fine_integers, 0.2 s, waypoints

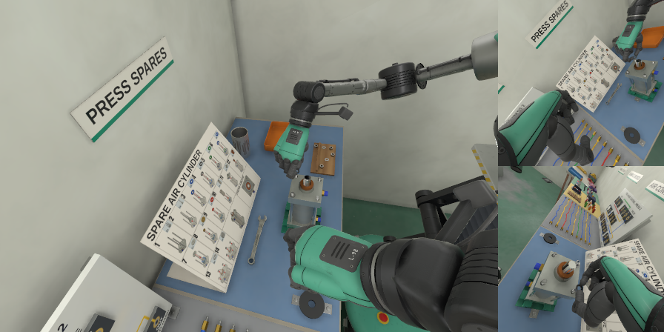R 513 7 203, -1 0 -100, 26 97 0, 3, tips 18 33 106, 18 58 108, 7 44 67, -10 41 60, -21 41 54. L 439 323 362, 1 0 -100, -91 42 -1, 32, tips 16 -15 108, 16 -79 108, 6 -43 74, -10 -40 66, -21 -39 59. Base. Camera 475 452 729, 25 -63 -74, -96 -26 -10
51316,718,20283,-4120,-31056,-58,285,1781,3335,10642,1826,5835,10799,665,4405,6692,-1020,4118,5990,-2130,4052,5406,43914,32266,36196,-16928,26359,-40,3159,1590,-1454,10756,1576,-7877,10771,627,-4349,7413,-953,-3991,6610,-2142,-3905,5948,0,0,0

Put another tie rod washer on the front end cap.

51141,569,19599,-4121,-31057,-171,23,1784,3594,10473,1923,5548,10704,665,4411,6752,-1029,4124,6049,-2122,4031,5433,43914,32228,36206,-16926,26357,-35,3161,1586,-1448,10762,1555,-7889,10772,629,-4350,7424,-956,-3983,6610,-2124,-3907,5952,5,-10,0
